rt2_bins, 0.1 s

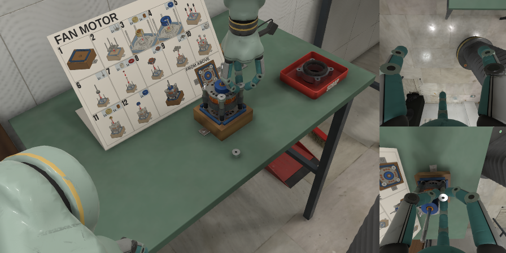R 532 -284 123, 0 0 -100, -46 89 0, 14, tips 0 -15 146, 15 5 147, -12 9 146. L 540 290 231, 0 0 -100, 0 -100 0, 142, tips 0 82 147, 71 -41 147, -71 -41 147. Base. Camera 377 362 676, 29 -63 -72, -93 -35 -7

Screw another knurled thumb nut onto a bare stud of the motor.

0 128 128 128 128 128 163 221 128 127 127 129 128 127 127 129 127 128 128 128 128 128 128 0 128 128 128 128 128 128 128 128 128 128 128 128
